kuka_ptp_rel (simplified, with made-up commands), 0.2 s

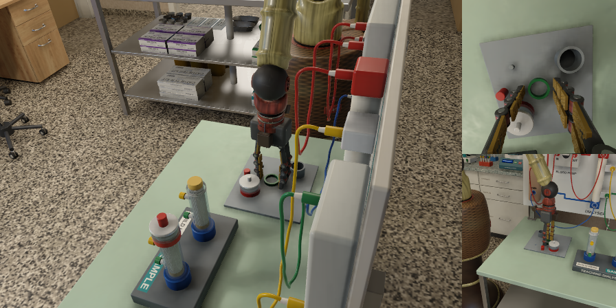R joints 34 25 36 91 0 27 6, 486 -302 31, 1 -1 -100, 64 77 0, 55. Torso joints 280. Base. Camera 1240 -523 734, -77 12 -62, 21 97 -8

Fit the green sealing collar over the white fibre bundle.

GRIP(37.3)
